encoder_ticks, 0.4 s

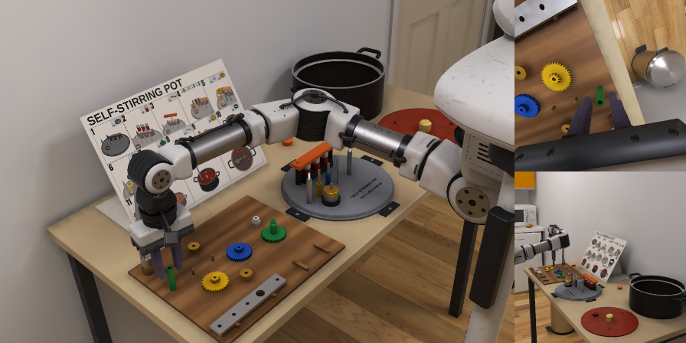R joints -11 100 -91 80 100 -91 94, 609 464 66, 0 0 -100, 5 100 0, 28. Torso joints 539. Base. Camera -193 831 835, 67 -50 -54, -63 -78 -6
1922,3181,1013,2959,3184,1017,3117,28,539,0,0,2048

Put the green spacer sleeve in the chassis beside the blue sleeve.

1925,3169,1008,2966,3172,1028,3121,28,539,0,0,2048
